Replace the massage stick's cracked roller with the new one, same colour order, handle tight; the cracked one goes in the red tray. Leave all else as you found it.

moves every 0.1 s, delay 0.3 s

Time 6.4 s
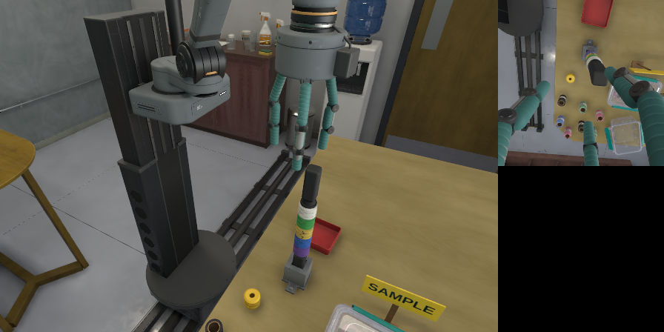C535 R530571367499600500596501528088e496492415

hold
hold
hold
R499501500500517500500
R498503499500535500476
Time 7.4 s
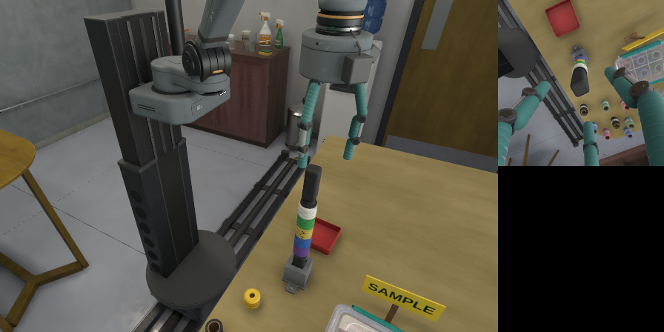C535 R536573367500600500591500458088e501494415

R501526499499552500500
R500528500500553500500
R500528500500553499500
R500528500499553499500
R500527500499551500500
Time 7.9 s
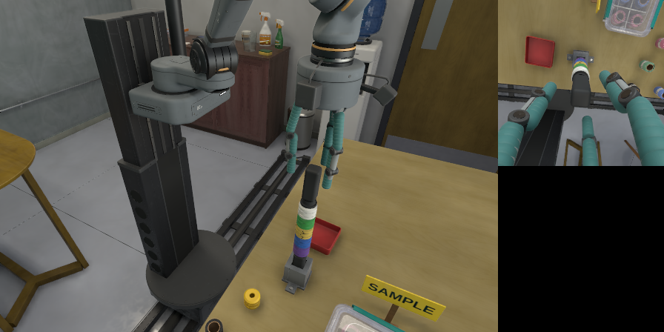C535 R535586367500600500515501401064e505497415

R500521500500541500500
R500515500500529500500
R500507500499515500500
R500502500
hold
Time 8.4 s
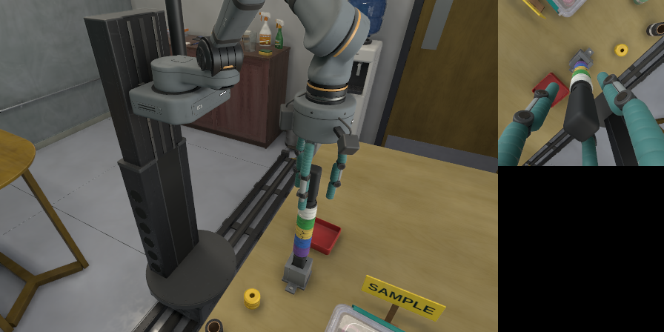C535 R535599367500600500435500424064e508502415

hold
R499499501500502500486
R499499503500503500460
R499499503500502500460
R500499501500501500464
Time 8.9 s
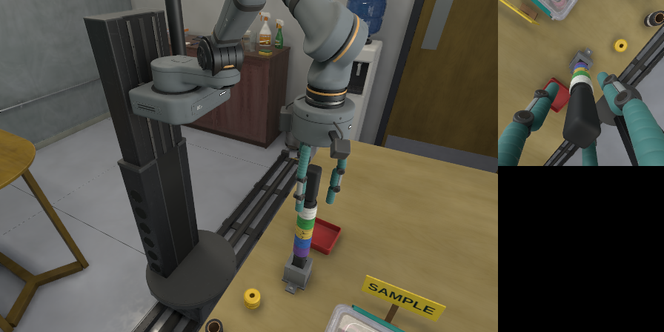C535 R535599367500600500433500425063e509502415

hold
hold
hold
hold
hold
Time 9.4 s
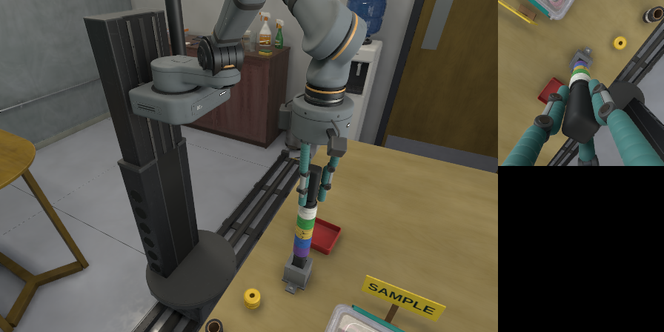C535 R535598368500600500432500427033e508501416

R500500500500496500500
R500500500500478500500
R499500499500459501500
R499500499500450501500
R499500499500448501500
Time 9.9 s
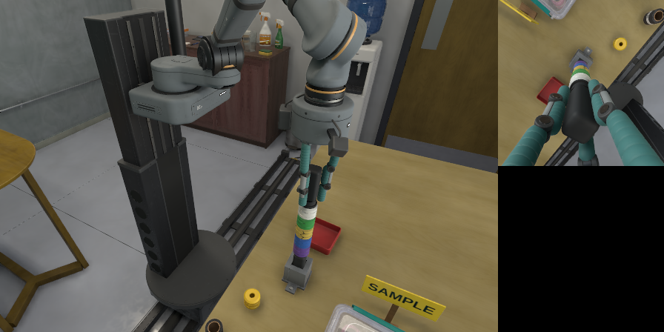C535 R535598368500600499443500418032e508501416

R499500499500447501500
R499500498500447501500
R500500498499448501500
R500500498499448501500
R500500498499448501500
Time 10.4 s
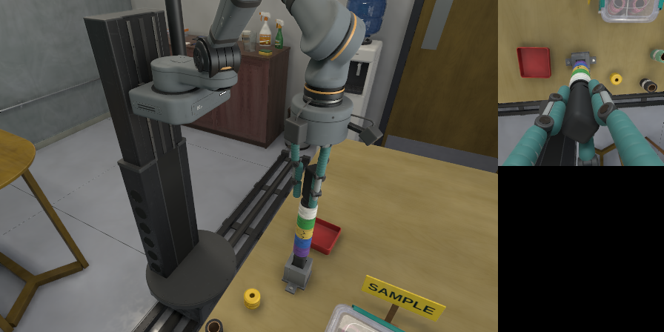C535 R534598367501600500536500407032e506500413

R500500498499448501500
R501500498499447501500
R501500498498447501500
R501500499498448500500
R501500499498448500500
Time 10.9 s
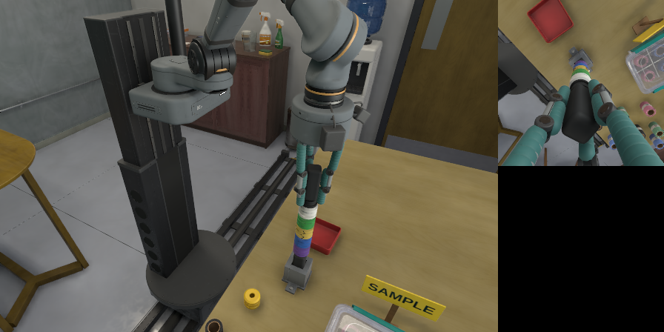C535 R535598367500600501598500478032e505499410

R502500499499448500500
R502501499499447500500
R502501499499447500500
R502500500499448500500
R502500500499448500500
